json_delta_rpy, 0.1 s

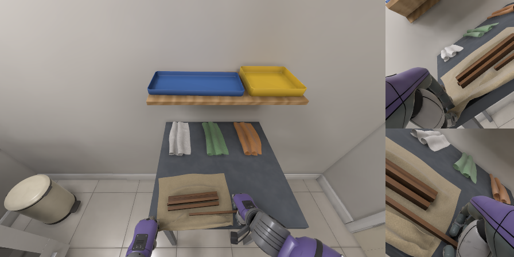R 310 -167 0, 0 0 -100, 100 5 0, 8, tips 17 30 107, 18 64 108, 6 43 74, -10 40 66. L 246 129 19, 27 0 -96, -96 0 -27, 0, tips 16 -44 122, 20 -57 125, 4 -55 124, -13 -52 122. Base. Head 0 45. Camera 131 0 631, 71 0 -70, 0 -100 0

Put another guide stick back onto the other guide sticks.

{"right": {"position": {"x": 0.0, "y": 0.0, "z": -0.8}}}
